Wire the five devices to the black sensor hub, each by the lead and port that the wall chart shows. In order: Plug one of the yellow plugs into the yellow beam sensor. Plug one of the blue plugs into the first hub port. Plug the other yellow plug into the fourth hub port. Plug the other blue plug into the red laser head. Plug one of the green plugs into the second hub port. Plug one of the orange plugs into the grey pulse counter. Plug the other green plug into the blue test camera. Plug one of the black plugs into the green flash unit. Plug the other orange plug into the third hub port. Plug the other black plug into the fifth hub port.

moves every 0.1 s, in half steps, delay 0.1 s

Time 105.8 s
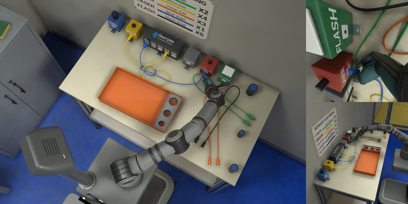C570 R554898428472504596502600496001t508531602i513551606m505538553e514849327

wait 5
R505494515
R508492517
R508492519
R508492519
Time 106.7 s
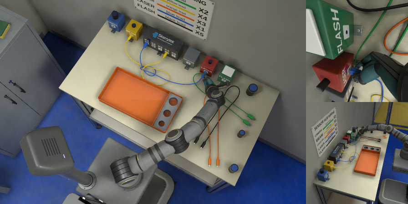C570 R554897428472505596502600496001t507532602i513552606m505538553e513850328

R508492519
hold
hold
Rt510528485i508464478
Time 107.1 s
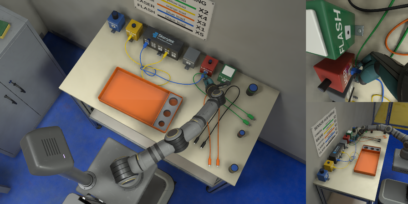C570 R555897429471505596502600496000t506532601i513552606m505538553e513851329

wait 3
R501496506t509521491i506471486
R498498498t503508498i502489497
R497500497t500499500i500501500
Ri500501500
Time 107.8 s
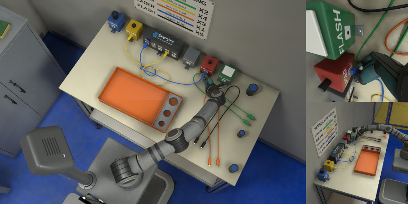C570 R555897429472504596502600496001t506532602i513553606m505538553e513850328

Rt500499500i500501500
R498500498t500498500i500502500
R491502488t501494500i500505499m500500501
R483504477t504491501i500505499m500501503
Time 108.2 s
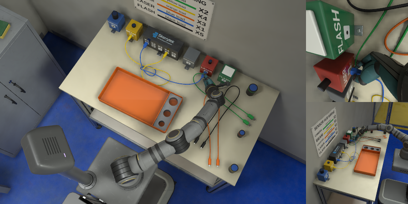C570 R554897428472504596502600497006t506529602i513556606m505538553e514848326

R479504470t506492502i500503499m500499504
R479504470m500500505
R485502477i500499500m500500505
Rt502500501m500500503
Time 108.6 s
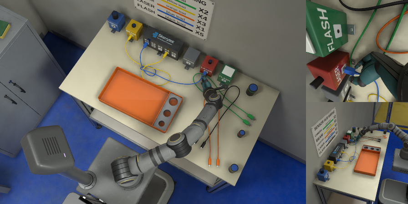C570 R551898424473504596503600497016t511520604i513560605m505538557e516843320

Rm500500502
hold
Rm500500501
Rm500500501
hold
Rm500500501
hold
Rm500499501
hold
